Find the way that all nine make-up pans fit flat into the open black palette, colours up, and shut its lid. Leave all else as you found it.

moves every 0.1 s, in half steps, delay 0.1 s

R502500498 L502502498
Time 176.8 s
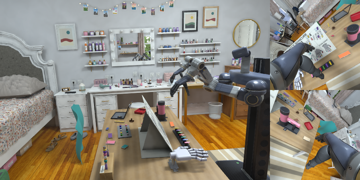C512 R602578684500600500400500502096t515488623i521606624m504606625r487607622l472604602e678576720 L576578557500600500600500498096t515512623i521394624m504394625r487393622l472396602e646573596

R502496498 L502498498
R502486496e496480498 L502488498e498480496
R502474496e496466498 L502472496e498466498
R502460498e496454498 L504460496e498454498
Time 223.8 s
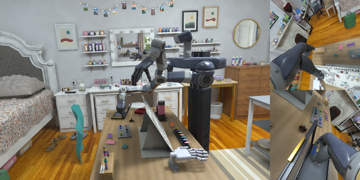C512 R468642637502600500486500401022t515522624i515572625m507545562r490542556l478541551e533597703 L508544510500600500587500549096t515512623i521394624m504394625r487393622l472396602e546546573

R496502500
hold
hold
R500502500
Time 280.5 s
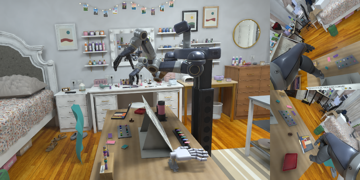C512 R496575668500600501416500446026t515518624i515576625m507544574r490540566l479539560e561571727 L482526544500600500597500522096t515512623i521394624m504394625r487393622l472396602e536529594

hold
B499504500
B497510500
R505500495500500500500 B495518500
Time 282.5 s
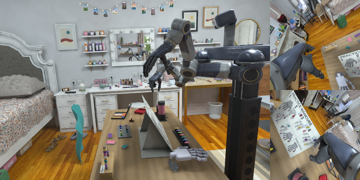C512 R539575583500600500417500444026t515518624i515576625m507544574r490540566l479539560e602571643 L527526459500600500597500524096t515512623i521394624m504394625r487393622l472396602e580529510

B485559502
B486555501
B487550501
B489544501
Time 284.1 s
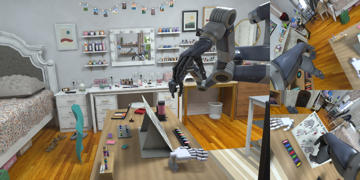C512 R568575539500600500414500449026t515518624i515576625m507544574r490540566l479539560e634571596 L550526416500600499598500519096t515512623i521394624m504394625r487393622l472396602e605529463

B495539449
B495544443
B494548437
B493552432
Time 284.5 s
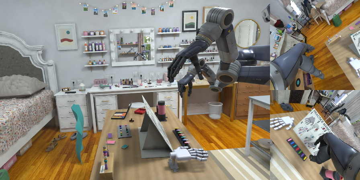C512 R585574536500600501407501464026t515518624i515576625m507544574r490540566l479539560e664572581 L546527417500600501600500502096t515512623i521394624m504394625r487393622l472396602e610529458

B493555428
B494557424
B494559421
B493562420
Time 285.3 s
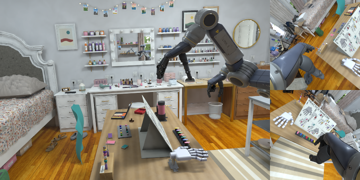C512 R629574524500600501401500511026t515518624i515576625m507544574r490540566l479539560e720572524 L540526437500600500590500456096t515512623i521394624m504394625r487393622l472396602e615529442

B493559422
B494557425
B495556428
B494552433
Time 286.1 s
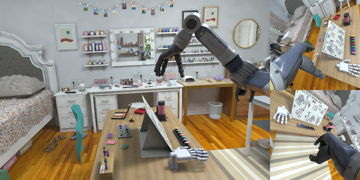C512 R657576502500600499413501550026t515518624i515576625m507544574r490540566l479539560e739571470 L541527457500600499565499424096t515512623i521394624m504394625r487393622l472396602e610528429

B495528465
B496522472
B497516479
B498509488
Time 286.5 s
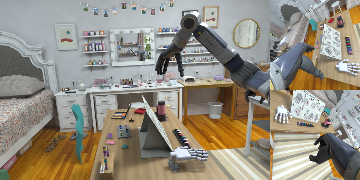C512 R662574489501600501419500559026t515518624i515576625m507544574r490540566l479539560e741570452 L541526457500600500556500417096t515512623i521394624m504394625r487393622l472396602e607528426

B499504495
B500502498
B500505497
B499509495
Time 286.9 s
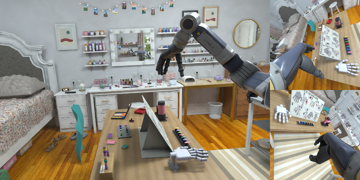C512 R664575488500600500421500561026t515518624i515576625m507544574r490540566l479539560e741570448 L542527459500600500554500416096t515512623i521394624m504394625r487393622l472396602e607528425

B498514492
B498517489
B498521487
B498524485
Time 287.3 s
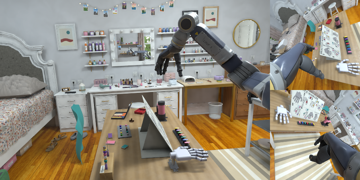C512 R662575484500600500422500563026t515518624i515576625m507544574r490540566l479539560e737570440 L540527458500600500552500414096t515512623i521394624m504394625r487393622l472396602e603528422

B497527483
B497531480
B497535478
B496538476
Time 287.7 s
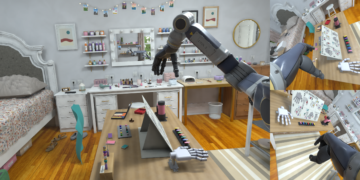C512 R659575475500600500426500567026t515518624i515576625m507544574r490540566l479539560e731570427 L536526457500600500547500412096t515512623i521394624m504394625r487393622l472396602e596528416

B496540474
B496544472
B496547471
B495550469
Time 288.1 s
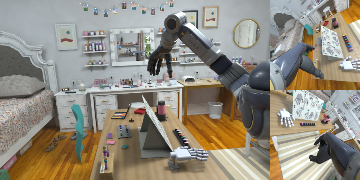C512 R654575465500600500431500572026t515518624i515576625m507544574r490540566l479539560e724570414 L530526455500600500540500409096t515512623i521394624m504394625r487393622l472396602e588528411

B495552467
B495555465
B495558463
B495560462
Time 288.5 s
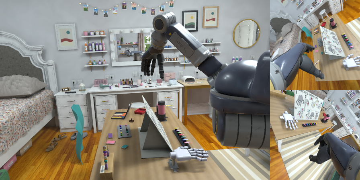C512 R646575451500600500439500579026t515518624i515576625m507544574r490540566l479539560e711570393 L521526453500600500531500405096t515512623i521394624m504394625r487393622l472396602e575528404

B495562461
B495565459
B495567458
B495568457
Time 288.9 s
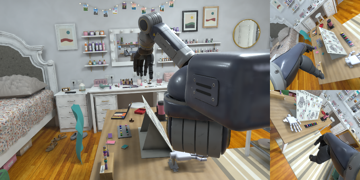C512 R635575435500600500449500586026t515518624i515576625m507544574r490540566l479539560e692570369 L511526453500600500519500402096t515512623i521394624m504394625r487393622l472396602e559528397

B494569456
B494571455
B495572455
B495573454
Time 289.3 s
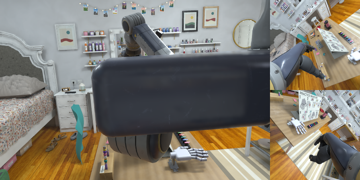C512 R620575419500600500461500592026t515518624i515576625m507544574r490540566l479539560e667570346 L500526453500600500506500400096t515512623i521394624m504394625r487393622l472396602e539528392

B494574453
B494574453
B494575453
B495575452
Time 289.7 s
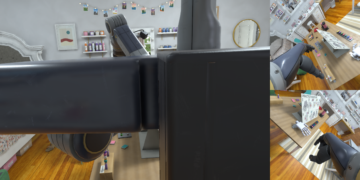C512 R601575405500600500474500597026t515518624i515576625m507544574r490540566l479539560e638570326 L488527456500600500492500400096t515512623i521394624m504394625r487393622l472396602e518528389

B495575452
B494575453
B494575453
B494575453
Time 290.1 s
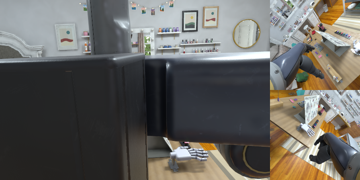C512 R581575393500600500488500599026t515518624i515576625m507544574r490540566l479539560e606570310 L476527460500600500477500403096t515512623i521394624m504394625r487393622l472396602e496528389

B494574453
B495573454
B495572455
B495571455
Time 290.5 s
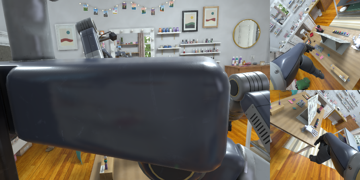C512 R557575383500600500505500600026t515518624i515576625m507544574r490540566l479539560e564570296 L464526466500600500462500408096t515512623i521394624m504394625r487393622l472396602e470528394

B494569456
B494568457
B495566458
B495564459
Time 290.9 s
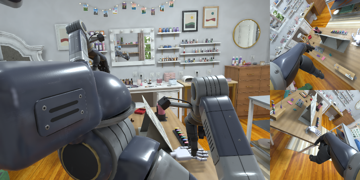C512 R538575379500600500516500599026t515518624i515576625m507544574r490540566l479539560e540570292 L456527472500600500451500413096t515512623i521394624m504394625r487393622l472396602e456528399

B495562461
B495560462
B495558463
B495555465
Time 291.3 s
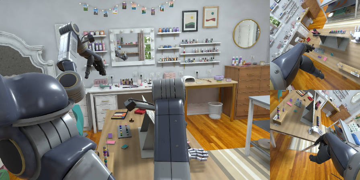C512 R517575376500600500530500596026t515518624i515576625m507544574r490540566l479539560e503570290 L447527480500600500440500420096t515512623i521394624m504394625r487393622l472396602e436528408

B495553467
B496550469
B496547470
B496544472
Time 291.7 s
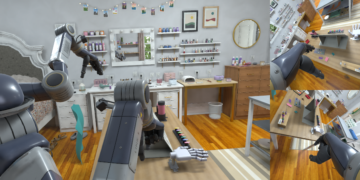C512 R500575376500600500539500592026t515518624i515576625m507544574r490540566l479539560e478570292 L442526487500600500432500427096t515512623i521394624m504394625r487393622l472396602e424528416

B496541474
B496537477
B496534479
B497531480
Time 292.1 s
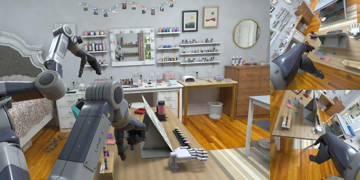C512 R488575378500600500546500589026t515518624i515576625m507544574r490540566l479539560e460570295 L438527492500600500427500432096t515512623i521394624m504394625r487393622l472396602e415528423

B498527482
B498524485
B498520487
B498517489
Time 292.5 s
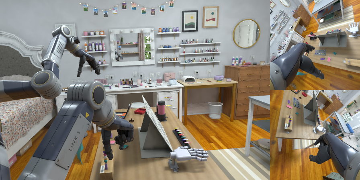C512 R481575379500600500550500587026t515518624i515576625m507544574r490540566l479539560e451570297 L436527496500600500424500435096t515512623i521394624m504394625r487393622l472396602e411528427

B498513492
B499509495
B499505497
B500503498
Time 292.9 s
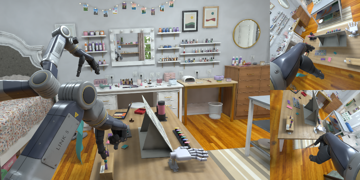C512 R476575380500600500552500585026t515518624i515576625m507544574r490540566l479539560e445570299 L435526497500600500422500437096t515512623i521394624m504394625r487393622l472396602e408528429

B501503498
B503507497
B505512495
B507517493
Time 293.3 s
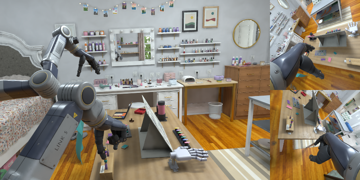C512 R476575380500600500553500585026t515518624i515576625m507544574r490540566l479539560e443570300 L435526498500600500421500438096t515512623i521394624m504394625r487393622l472396602e407528431

B509521490
B512525488
B514530486
B515534485
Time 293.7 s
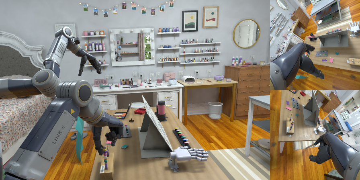C512 R473575386500600500555500583026t515518624i515576625m507544574r490540566l479539560e439570307 L436526506500600500420500440096t515512623i521394624m504394625r487393622l472396602e406528439

B516538483
B518542481
B520545479
B522548478
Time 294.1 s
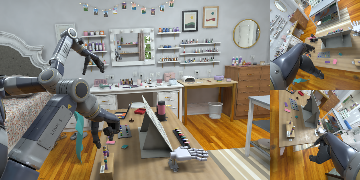C512 R469575397500600500560500580026t515518624i515576625m507544574r490540566l479539560e431570320 L438526518500600500417500445096t515512623i521394624m504394625r487393622l472396602e405528453

B524552476
B525555475
B526557474
B527560473
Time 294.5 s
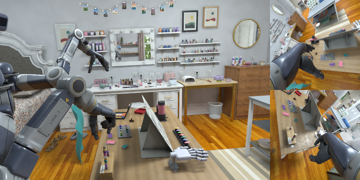C512 R465575413500600500565500576026t515518624i515576625m507544574r490540566l479539560e421570338 L443527535500600500413500451096t515512623i521394624m504394625r487393622l472396602e405528473

B528562471
B529563471
B530564470
B530566470
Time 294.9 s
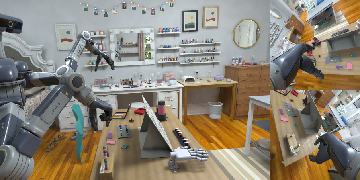C512 R461575432500600500571500570026t515518624i515576625m507544574r490540566l479539560e410570361 L449526556500600500409500458096t515512623i521394624m504394625r487393622l472396602e406528497

B531567469
B531567469
B531567469
B531567469
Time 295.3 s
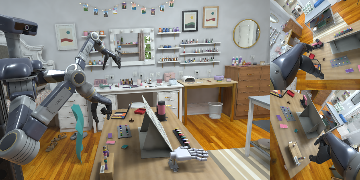C512 R458575455500600500578500562026t515518624i515576625m507544574r490540566l479539560e400570393 L460527580500600500405500468096t515512623i521394624m504394625r487393622l472396602e412528528

B531567469
B530566470
B529564471
B528563471
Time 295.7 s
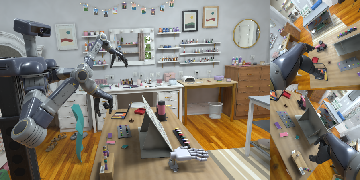C512 R458575476500600500584500554026t515518624i515576625m507544574r490540566l479539560e394570420 L472527600500600500403500477096t515512623i521394624m504394625r487393622l472396602e419528553

B528562472
B527559473
B526557474
B525554475
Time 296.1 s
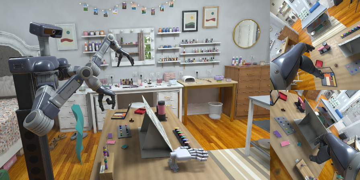C512 R459575493500600500588500548026t515518624i515576625m507544574r490540566l479539560e391570438 L482526615500600500401500485096t515512623i521394624m504394625r487393622l472396602e425528570

B523551476
B522548478
B520545479
B518541481
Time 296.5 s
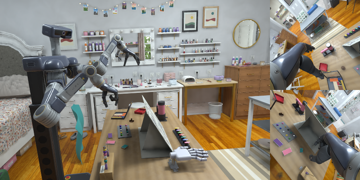C512 R462575510500600500591500541026t515518624i515576625m507544574r490540566l479539560e390570464 L495527631500600500400500493096t515512623i521394624m504394625r487393622l472396602e435528592

B516538483
B515534485
B513529487
B511525489
